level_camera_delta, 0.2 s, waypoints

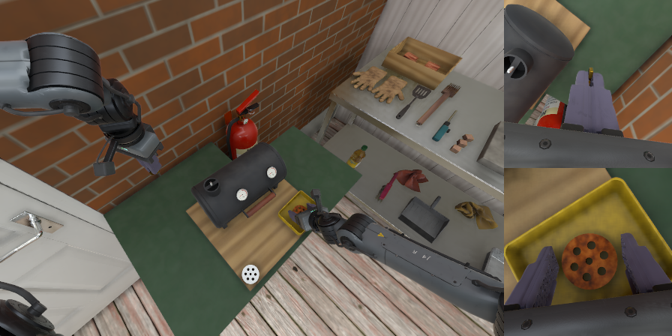R 184 762 274, -21 82 54, 93 0 37, 68. L -251 454 280, 0 100 0, -94 0 35, 3. Base. Camera 797, 0 85 52, 100 0 0

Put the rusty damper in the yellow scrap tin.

R499480499 L500500500500500500498 B500500500
